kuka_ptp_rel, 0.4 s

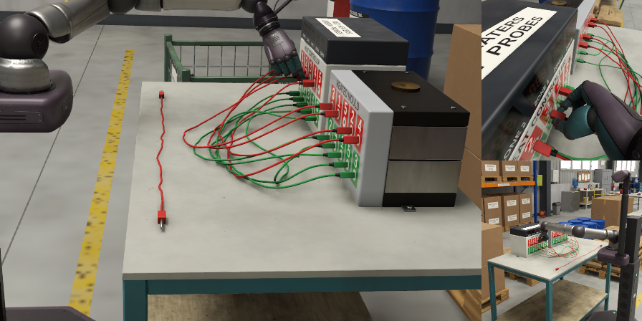R joints -54 79 -83 58 47 62 105, 736 182 132, 53 16 -84, 4 -99 -17, 2, tips 15 35 124, 16 59 126, 7 45 63, -10 43 56, -22 42 51. Torso joints 680. Base. Camera 358 -1601 574, 12 93 -36, 99 -11 5

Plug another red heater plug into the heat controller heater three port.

PTP_REL {A1 2.34, A2 0.46, A3 0.02, A4 -3.75, A5 0.07, A6 1.21, A7 0.91}
GRIP(0.0)
SET_thumb({thumb_x 0.7, thumb_y 5.7, thumb_z -4.7})
SET_index({index_x 2.0, index_y -6.7, index_z -5.0})
SET_base({forward -0.4, left -0.1, turn_left 0.01})
